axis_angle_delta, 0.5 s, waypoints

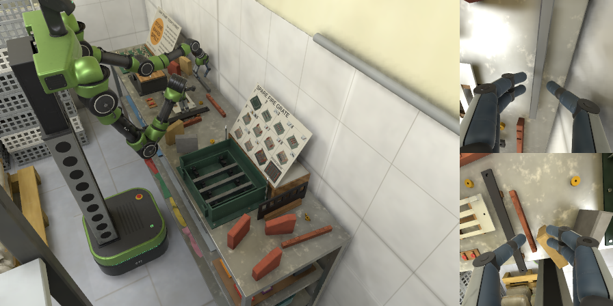R 487 -59 178, 16 6 -99, -16 -98 -8, 32, tips 0 -25 145, 12 24 147, -12 24 147. L 778 360 55, -9 -1 -100, 100 1 -9, 32, tips 0 25 145, 12 -24 147, -12 -24 147. Base. Camera 23 -1394 1247, 34 62 -71, 88 -48 1

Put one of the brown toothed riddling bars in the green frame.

right position: 0.1 6.4 -9.3; rotation: -0.52 0.46 0.72 18.4; gripper: 3.2; thumb: 0.0 0.0 0.0; index: 0.0 0.0 0.0; middle: 0.0 0.0 0.0
left position: 0.0 0.0 0.0; gripper: 3.2; thumb: 0.0 -0.1 0.0; index: 0.0 -0.1 0.0; middle: 0.0 0.0 -0.1
base: 0.0 0.0 0.0
